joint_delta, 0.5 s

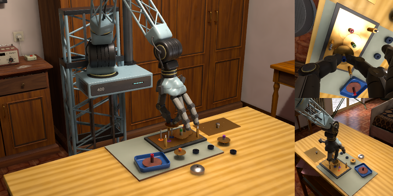R joints 15 24 25 116 -13 39 -5, 643 67 102, 6 4 -100, 92 38 7, 5, tips 0 -15 175, 30 94 176, 0 13 178, -30 96 176. Torso joints 469. Camera 1800 -636 699, -83 43 -35, 46 89 -1

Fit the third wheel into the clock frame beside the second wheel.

R487526485509483466513495t500509496m500485493r500500500
